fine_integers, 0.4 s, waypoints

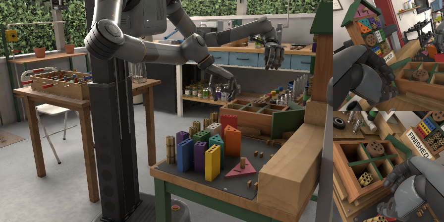R 440 -99 136, 0 1 -100, 95 31 1, 32, tips 17 22 124, 26 71 125, 6 71 125, -13 40 66. L 570 204 210, -7 -53 -85, -52 74 -42, 10, tips 17 -34 123, 25 -60 124, 6 -60 125, -14 -60 121. Base. Camera 702 -1224 441, -38 88 -29, 92 39 -3
43967,-9874,13636,-18428,-25427,-144,3227,1696,2225,12384,2570,7084,12478,560,7119,12503,-1310,4006,6631,57037,20390,21047,7440,-27256,7533,980,1654,-3352,12344,2468,-6001,12442,560,-5964,12456,-1376,-6031,12127,0,0,0

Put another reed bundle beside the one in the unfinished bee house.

41373,-20280,12822,-15600,-27277,-190,3270,1686,2238,12383,2549,7168,12477,560,7051,12497,-1311,4006,6644,56944,20439,21045,7443,-27263,7521,955,1636,-3359,12380,2445,-5957,12528,560,-6044,12504,-1420,-6019,12129,0,0,-1
